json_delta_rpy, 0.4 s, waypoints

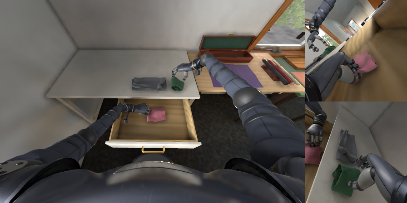R 682 -194 893, 5 8 -100, 42 90 9, 59, tips 15 10 125, 21 84 126, 4 84 126, -12 85 122, -28 87 109. L 494 33 682, 13 -47 -87, 0 88 -47, 6, tips 17 -33 125, 21 -54 126, 3 -54 126, -13 -52 123, -30 -53 111. Base. Head 0 57. Camera 120 0 1437, 54 0 -84, 0 -100 0

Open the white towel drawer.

{"right": {"position": {"x": -2.8, "y": -0.5, "z": -6.8}, "rotation": {"roll": -1.5, "pitch": -2.3, "yaw": 3.7}, "grip": 1.00, "thumb": {"thumb_x": 0.0, "thumb_y": -22.3, "thumb_z": -1.5}, "index": {"index_x": 0.0, "index_y": 21.2, "index_z": -1.6}, "middle": {"middle_x": 0.0, "middle_y": 21.1, "middle_z": -0.6}, "ring": {"ring_x": -0.1, "ring_y": 22.2, "ring_z": -0.7}, "little": {"little_x": -1.0, "little_y": 16.5, "little_z": -6.6}}, "left": {"position": {"x": 0.1, "y": 4.4, "z": 1.6}, "rotation": {"roll": 0.1, "pitch": 0.1, "yaw": 0.0}, "grip": 0.62, "thumb": {"thumb_x": -2.4, "thumb_y": 22.9, "thumb_z": -0.4}, "index": {"index_x": -0.8, "index_y": -29.4, "index_z": -1.0}, "middle": {"middle_x": 1.3, "middle_y": -31.6, "middle_z": -1.5}, "ring": {"ring_x": 0.6, "ring_y": -30.4, "ring_z": -1.2}, "little": {"little_x": 2.0, "little_y": -30.6, "little_z": -0.9}}, "base": {"forward": 0.1, "left": 0.0, "turn_left": 0.0}}
